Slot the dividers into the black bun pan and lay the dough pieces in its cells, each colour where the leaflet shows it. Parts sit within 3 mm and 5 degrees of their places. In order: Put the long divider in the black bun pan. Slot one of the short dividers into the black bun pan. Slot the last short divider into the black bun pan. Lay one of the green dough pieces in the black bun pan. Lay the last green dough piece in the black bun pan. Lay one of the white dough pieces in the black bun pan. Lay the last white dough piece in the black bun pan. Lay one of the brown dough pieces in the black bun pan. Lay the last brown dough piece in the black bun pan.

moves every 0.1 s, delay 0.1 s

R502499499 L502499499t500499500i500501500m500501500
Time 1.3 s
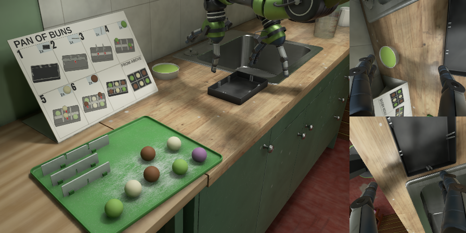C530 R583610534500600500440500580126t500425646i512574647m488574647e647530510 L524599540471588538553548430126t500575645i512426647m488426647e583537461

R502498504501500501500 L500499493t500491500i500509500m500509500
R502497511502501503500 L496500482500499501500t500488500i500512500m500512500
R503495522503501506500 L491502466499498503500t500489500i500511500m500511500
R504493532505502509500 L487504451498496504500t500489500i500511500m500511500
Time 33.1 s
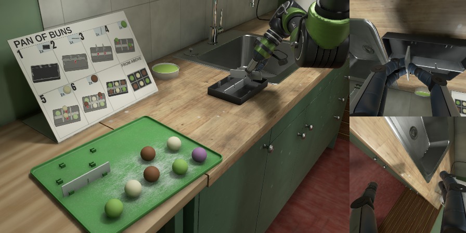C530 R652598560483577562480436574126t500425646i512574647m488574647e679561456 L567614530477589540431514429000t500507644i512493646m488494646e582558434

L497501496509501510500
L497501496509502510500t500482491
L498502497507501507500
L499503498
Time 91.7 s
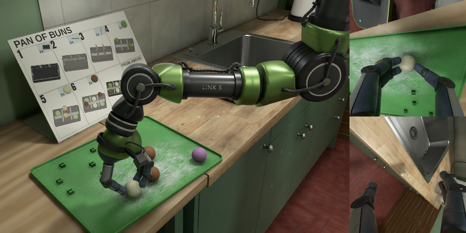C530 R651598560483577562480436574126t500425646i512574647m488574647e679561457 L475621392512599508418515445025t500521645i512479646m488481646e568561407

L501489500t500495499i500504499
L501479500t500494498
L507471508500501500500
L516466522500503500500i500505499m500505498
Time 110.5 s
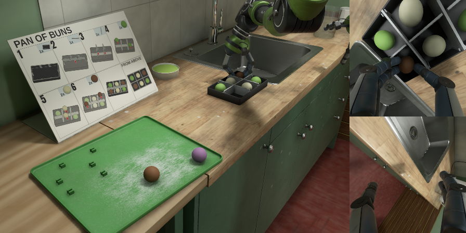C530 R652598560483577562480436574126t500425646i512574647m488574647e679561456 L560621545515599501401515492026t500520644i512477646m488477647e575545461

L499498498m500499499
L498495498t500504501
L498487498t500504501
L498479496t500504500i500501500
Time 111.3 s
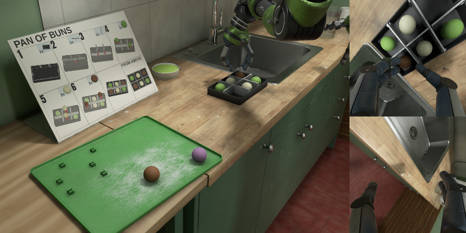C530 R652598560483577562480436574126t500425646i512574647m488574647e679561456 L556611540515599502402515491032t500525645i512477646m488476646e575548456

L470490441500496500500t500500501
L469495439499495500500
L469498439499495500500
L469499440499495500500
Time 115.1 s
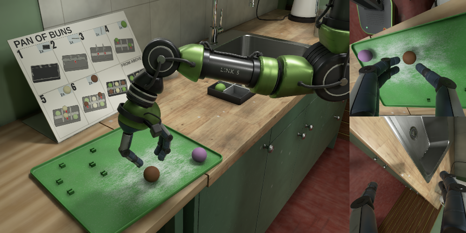C530 R651598560483577562480436574126t500425646i512574647m488574647e679561457 L484612405513599507411515456033t500525646i512476646m488475647e578561408

hold
L501510499t500506500i500494501m500495500
L501519499
L501525499500499500500
L501523499i500498500
L501516499
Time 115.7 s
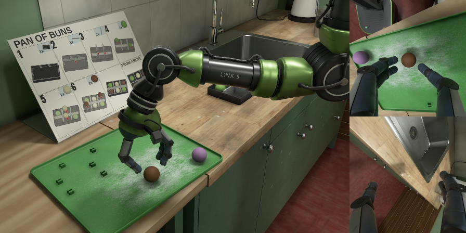C530 R651598560483577562480436574126t500425646i512574647m488574647e679561457 L484617405514599507412515456043t500531646i512471647m488471647e579561408

L501508499
hold
hold
hold
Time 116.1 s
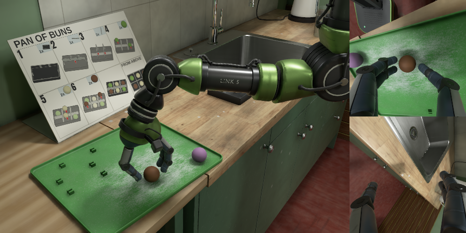C530 R651598560483577562480436574126t500425646i512574647m488574647e679561457 L484621404513599507412515455044t500531646i512470647m488470647e579561408

Lt500494500i500506500m500506500
hold
Lt500494500i500506500m500506500
Lt500494500i500506500m500506500
Lt500494500i500506500m500506500
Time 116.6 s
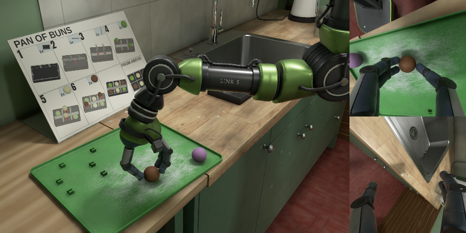C530 R651598560483577562480436574126t500425646i512574647m488574647e679561457 L484621404513599507412515455032t500525646i512476647m488476647e579561408

Lt500497500i500506500m500506500
Lt500497499i500502499m500502499
Lt500494498i500504498m500504498
Lt500490497i500506498m500505498
Lt500490497i500507498m500507498
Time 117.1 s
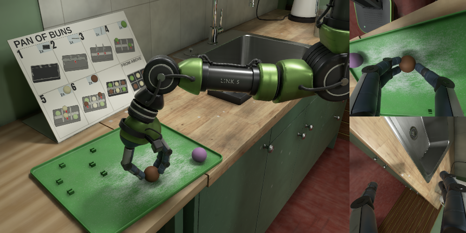C530 R651598560483577562480436574126t500425646i512574647m488574647e679561457 L484621404513599507412515455027t500523646i512478647m488480647e579561408

L501498499i500508498
L501496499t500491497m500507498
L501490500m500507498
L501481500
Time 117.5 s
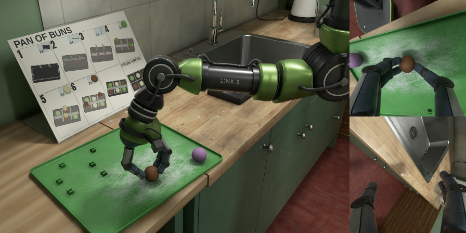C530 R651598560483577562480436574126t500425646i512574647m488574647e679561457 L484621404513599507412515455024t500521645i512479647m488480647e579561408

L505472507500501500500
L513467520500502500500
L523470534500504500500
L530478545500505500500
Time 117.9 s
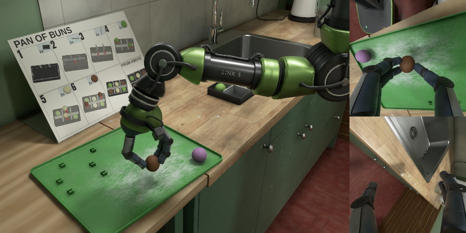C530 R651598560483577562480436574126t500425646i512574647m488574647e679561457 L486613407513599506411515456023t500521645i512480647m488481646e580561408

L534487551500506500500
L535493554501506500500
L536497555501506499500
L536499555501506499500
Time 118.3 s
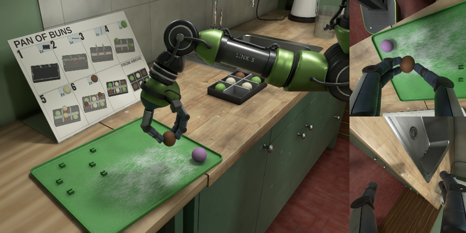C530 R651598560483577562480436574126t500425646i512574647m488574647e679561457 L496607423513599505409514462023t500520645i512480647m488481646e588561406

L536500556501506499500
L536500556501506500500
L536500556501505500500
L536500556501505500500
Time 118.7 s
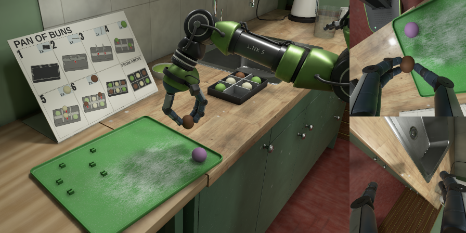C530 R651598560483577562480436574126t500425646i512574647m488574647e679561457 L508607442514599504406514468022t500520645i512480647m488481646e590560401

L536500556501506499500
L536500556501506499500
L536500556501506499500
L536500556501506499500
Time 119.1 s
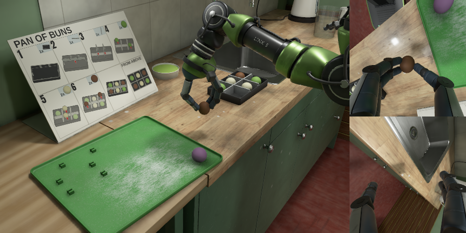C530 R651598560483577562480436574126t500425646i512574647m488574647e679561457 L520607461514599503404514475022t500520645i512480647m488481646e586561400

L536499556501506499500
L536500556501506499500
L536500557501506499500
L536500557501506499500
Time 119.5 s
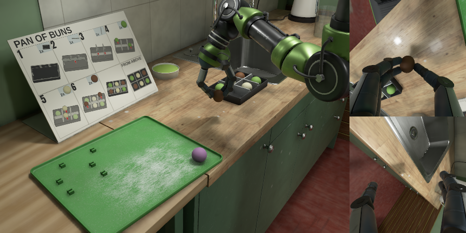C530 R651598560483577562480436574126t500425646i512574647m488574647e679561457 L533607480514599502403514481022t500520645i512480647m488481646e580561406

L535501556500506499500
L534503554500505500500
L530507547501505500500
L524510536
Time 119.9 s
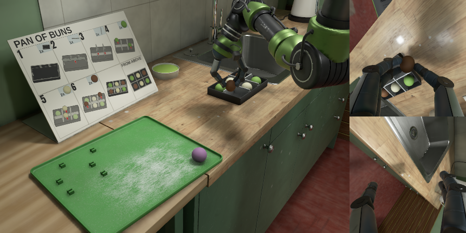C530 R651598560483577562480436574126t500425646i512574647m488574647e679561457 L545608499514599501402514488022t500520645i512480647m488481646e576561418

L516510522501502499500
L508506510
hold
hold
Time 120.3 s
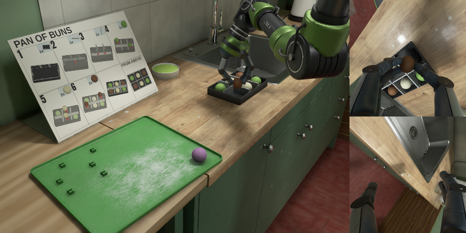C530 R652598560483577562480436574126t500425646i512574647m488574647e679561456 L551611509515599501401515491022t500520645i512480647m488481646e576560425

hold
hold
hold
hold
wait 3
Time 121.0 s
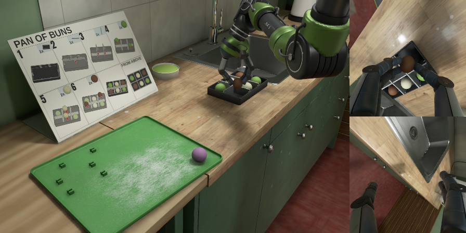C530 R651598560483577562480436574126t500425646i512574647m488574647e679561456 L551611509515599501402515491022t500520645i512480647m488481646e576560425

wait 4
L500503500500501500500
L500508500
L500511500
L500512499
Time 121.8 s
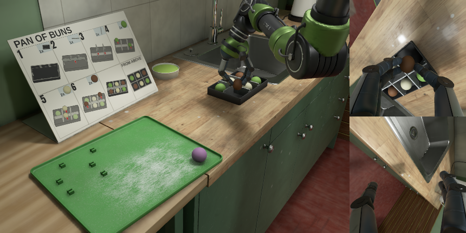C530 R651598560483577562480436574126t500425646i512574647m488574647e679561456 L551614509515599501401515492022t500520645i512480647m488481646e576560425

L500513499
L500515499
L500515499
L500513499
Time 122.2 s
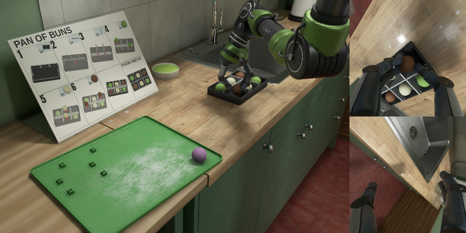C530 R651598560483577562480436574126t500425646i512574647m488574647e679561456 L551618510515599501401515492022t500520645i512480647m488481646e576560425

L500509499
L500506499
hold
Lt500493498i500508497m500507498
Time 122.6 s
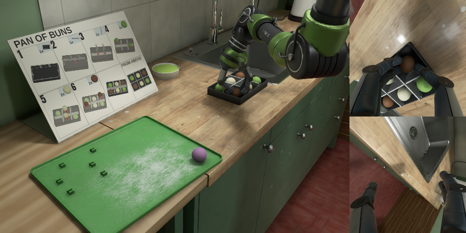C530 R651598560483577562480436574126t500425646i512574647m488574647e679561456 L551621510515599501401515492022t500520645i512480647m488481646e576560425

hold
hold
Lt500496499i500503499m500503499
Lt500499500i500499500m500499500
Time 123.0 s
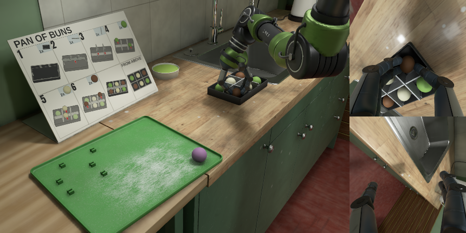C530 R652598560483577562480436574126t500425646i512574647m488574647e679561457 L551621509515599501401515492022t500520645i512481646m488481646e576560425

Lt500502500i500498500m500498500
Lt500503500i500497500m500497500
Lt500504500i500497500m500497500
Li500498500m500497500
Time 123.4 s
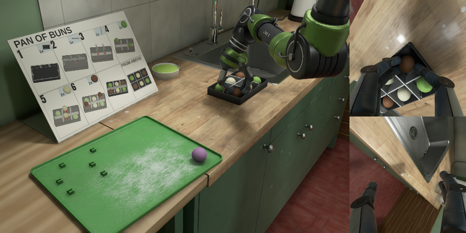C530 R652598560483577562480436574126t500425646i512574647m488574647e679561457 L551621509515599501401515492025t500520645i512478646m488480646e576560425

Lt500505500m500496500
Lt500505501
L500499499t500506501m500496501
L499498499m500495501
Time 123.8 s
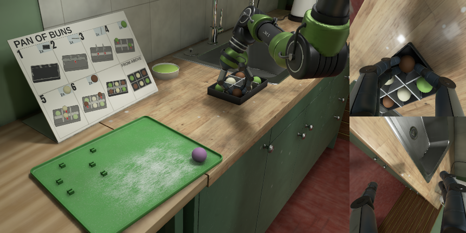C530 R652598560483577562480436574126t500425646i512574647m488574647e679561457 L551621509515599501401515492027t500522644i512476647m488479646e576560425

L499492499t500505501
L499484500t500505501
L501473501503500501500t500504501
L504462503508500501500t500500501m500501500
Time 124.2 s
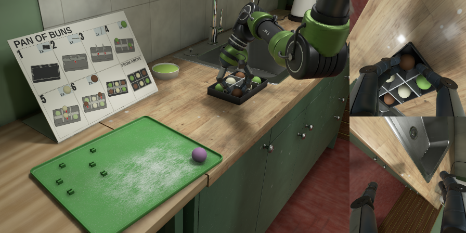C530 R651598560483577562480436574126t500425646i512574647m488574647e679561457 L551617510515599502401515492035t500527645i512476646m488475646e576560425

L508458504514500501500t500498500m500501500
L510461506518500501500
L511468507521500502500
L511474508521500502500
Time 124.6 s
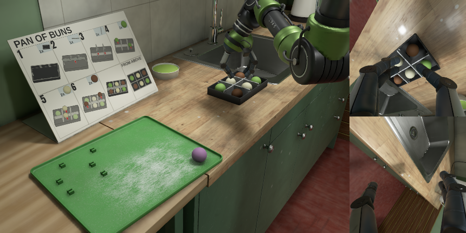C530 R652598560483577562480436574126t500425646i512574647m488574647e679561456 L554604512513597520401514495033t500526645i512476646m488475646e577561418

L510479508520500502500
L508484507516500501500
L506490504511500501500
L504495502506501500500
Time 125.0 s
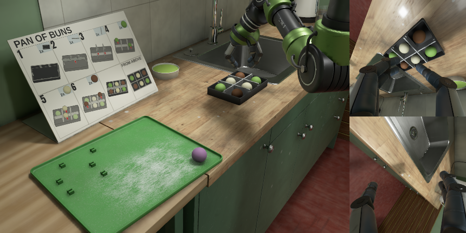C530 R651598560483577562480436574126t500425646i512574647m488574647e679561457 L556598515511592538401513497033t500526645i512476646m488476646e579561411

hold
L501499499501500500500
hold
hold
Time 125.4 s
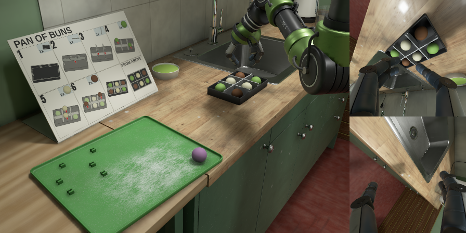C530 R651598560483577562480436574126t500425646i512574647m488574647e679561457 L557597516511591541401513498033t500526645i512476646m488476646e579561409

hold
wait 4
L501494495t500504500i500496500m500496500
L502489491t500512500i500487500m500488500
L503485487t500518500i500481500m500482500
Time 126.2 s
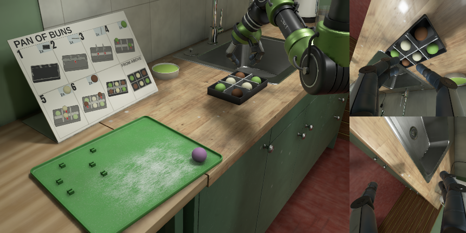C530 R651598560483577562480436574126t500425646i512574647m488574647e679561457 L557596515511591541401513498037t500528645i512474647m488474646e579561409

L503484487
L503485487
L502487488
L501491492
